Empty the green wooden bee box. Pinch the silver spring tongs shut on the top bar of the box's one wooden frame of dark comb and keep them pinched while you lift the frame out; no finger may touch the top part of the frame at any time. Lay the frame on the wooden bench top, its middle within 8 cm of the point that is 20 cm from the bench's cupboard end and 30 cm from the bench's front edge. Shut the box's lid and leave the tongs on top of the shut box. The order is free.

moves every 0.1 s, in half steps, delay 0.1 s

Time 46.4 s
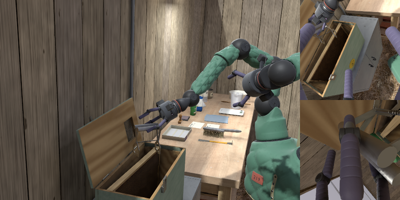C515 R500619613417541463539591514062e611543673 L583567558474543587595495531102e677523539

R486486461501464501500e448480502
R486492455500460500500e426472501
R487494451500456500500e411468501
R486496444500452500500e405474498
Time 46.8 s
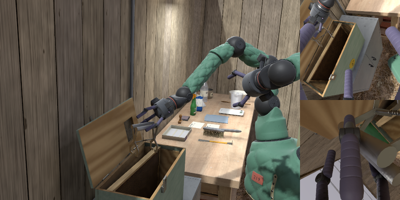C515 R497617606426541447535591522062e605540673 L583567558474543587595495531102e677522539

R484498440500446500500e405490495
R485498439500444500500e409506491
R485496439500444500500
R488496444500448500500
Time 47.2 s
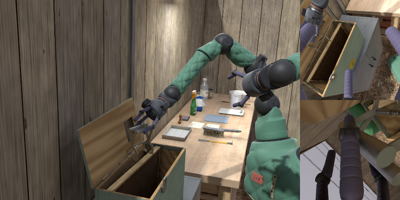C515 R494617596444541428527591531062e591537673 L582567558474543587595495531102e677522539

R490496457500458500500
R496498472500470500505
R499498486
R503498494500492500510
